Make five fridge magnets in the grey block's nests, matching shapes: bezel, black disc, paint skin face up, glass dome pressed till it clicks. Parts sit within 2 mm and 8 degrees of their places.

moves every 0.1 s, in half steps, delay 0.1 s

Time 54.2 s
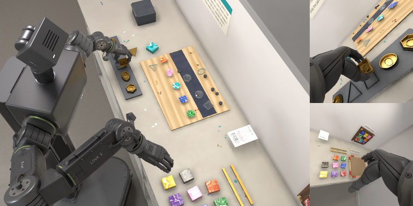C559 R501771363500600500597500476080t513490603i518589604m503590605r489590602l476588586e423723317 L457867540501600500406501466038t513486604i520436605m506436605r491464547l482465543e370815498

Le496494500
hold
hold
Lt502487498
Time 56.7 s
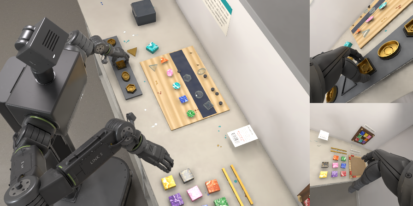C559 R501771363500600500597500476080t513490603i518589604m503590605r489590602l476588586e423723317 L454875543499600500407499464046t513490605i520431605m506432605r492467553l482467548e370816498

L499472502r500500502l500500501
L498468499l500500501
L498474499
L498482499
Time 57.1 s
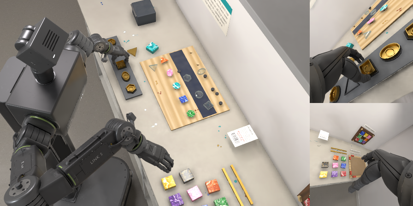C559 R501771363500600500597500476080t513490603i518589604m503590605r489590602l476588586e423723317 L454872543499600500407499464046t513490605i520431605m506432605r492467555l482467550e369814499

hold
hold
hold
hold
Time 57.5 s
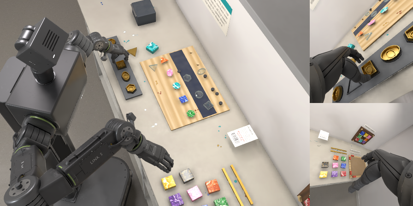C559 R501771363500600500597500476080t513490603i518589604m503590605r489590602l476588586e423723317 L454869543499600500407499464046t513490605i520431605m506432605r492467556l482467550e369814499

Li499499500
Lt499505500i498494501m499509496
Lt499512501i496487501m498522484
Lt500517499i495484499m499528469
Lt500515498i495487498m501521467
Lm501509478
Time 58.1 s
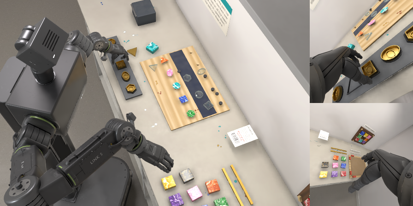C559 R501771363500600500597500476080t513490603i518589604m503590605r489590602l476588586e423723317 L454869543499600500407499464053t512502605i516418606m504455588r492467556l482467550e369814499

Lm501503490
Lm500501495
Lm500500496
L503500503502500501500t500495501i499506501
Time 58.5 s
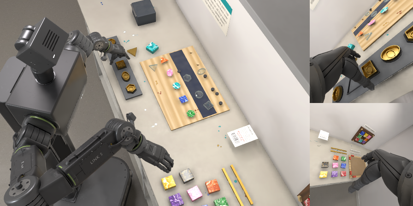C559 R501771363500600500597500476080t513490603i518589604m503590605r489590602l476588586e423723317 L454869543499600500407499464060t512510603i513413604m505464565r492467556l482467550e369814499

L511500511509500504500t500489501i499511501
L523500524519500507500t500487501i500512500
L536498535528500511500t500497501i500499500
L545498545535500514500t500492500i500503500m500500498r500499499l500500499
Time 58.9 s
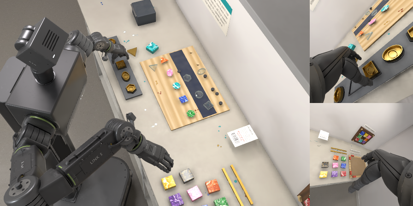C559 R501771363500600500597500476080t513490603i518589604m503590605r489590602l476588586e423723317 L455869544498600504407499464044t513500605i512425606m505464563r492467556l482467550e370815499

L551496552541498516500t500497499i500501499m500499500r500499500l501500500
L552496554543498516500t500499499i500500499m500500501
L554496555546498515500t500499500i500500499m500500501r500500501l500500501e559538525
L549498551542500514500t500496500i500502500e550522536
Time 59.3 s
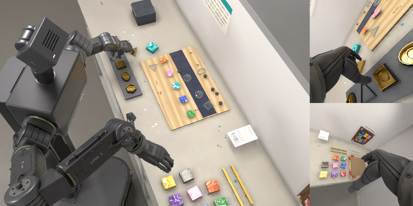C559 R501771363500600500597500476080t513490603i518589604m503590605r489590602l476588586e423723317 L462869553490597523407499463039t513496604i512425606m505463562r492466555l482467550e379822502

L544500542538500512500t500490500i500508500m500500498r500500498l500500499e541510544
L533508532528500511500t500499500i500501500m500500499r500500499l501500500e528500543
L520522521t500503500m500500501e517492539
L509524510m500500501r500500501e508488531
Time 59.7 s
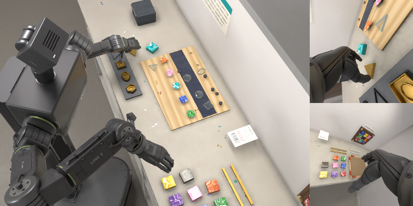C559 R501771363500600500597500476080t513490603i518589604m503590605r489590602l476588586e423723317 L470869560483589543407500463031t513490605i512429606m505463561r492466555l482467550e386825508

L502518505e502490518
Le499494508
hold
L498500499t500498500i500501500
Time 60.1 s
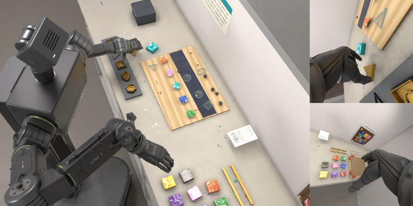C559 R501771364500600500597500476080t513490603i518589604m503590605r489590602l476588586e423723317 L471872562481587546407500463037t513495605i512427605m505463562r492466555l483467550e387824512

Lt500493500i500506500m500500499r500500499l500500499
Lt500498500i500501500m500501500r500501500l499500500
Lt500494500i500505500m500500499r500500499l500500499
Lt500502500i500499500m500500501r500500501l500500501
Lt500502500
hold
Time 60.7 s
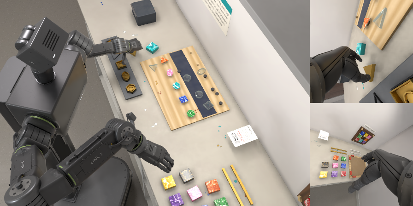C559 R501771364500600500597500476080t513490603i518589604m503590605r489590602l476588586e423723317 L471872562481587546407500463031t513490605i512431605m505464562r492466555l482467550e387824512

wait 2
L495510507503500499500
L493522512
L492532516
L491534518
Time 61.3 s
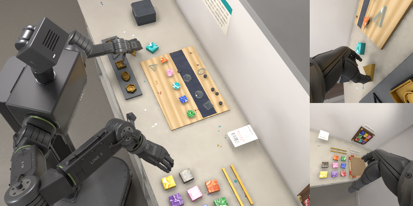C559 R501771363500600500597500476080t513490603i518589604m503590605r489590602l476588586e423723317 L471874563482587547407500463033t512492605i512429605m505464563r492466556l482467551e387824511

L492530516
L493524512t500497500i500503500
L495516509t500495500i500505500
hold
